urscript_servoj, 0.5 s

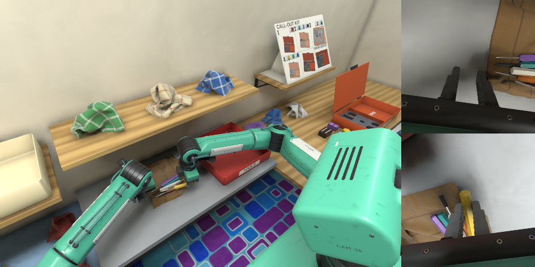R joints 80 21 -81 97 -106 96 -2, 590 -27 877, 13 -1 -99, -96 23 -13, 15. L joints 77 42 -74 110 64 -90 62, 619 173 908, 36 -2 -93, -5 -100 0, 27. Torso joints 545. Base. Camera 65 281 1605, 64 -46 -61, -59 -81 -1
servoj([1.4039, 0.3662, -1.4085, 1.6995, -1.8455, 1.6687, -0.0359]) # right
rq_move(220) # right
servoj([1.3494, 0.7296, -1.2927, 1.9207, 1.1247, -1.5721, 1.0821]) # left
rq_move(192) # left
set_torso([0.545])
set_base([0.000, 0.000, 0.0000])

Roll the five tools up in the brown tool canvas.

servoj([1.4362, 0.3300, -1.4513, 1.6734, -1.9501, 1.6100, -0.1828]) # right
rq_move(232) # right
set_base([0.000, 0.000, 0.0001])
